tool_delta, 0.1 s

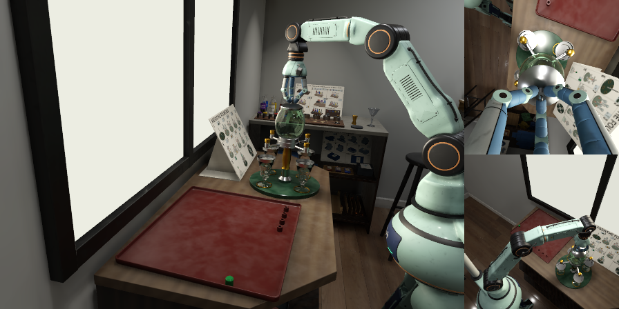R 249 193 1343, 1 100 -1, -86 1 50, 12, tips 0 -15 145, 11 6 145, -13 7 145. Base. Camera 562, 1 31 95, 100 -4 0

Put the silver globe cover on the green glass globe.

R500500504500500500488t500513493i485490490m517491489 B500500500
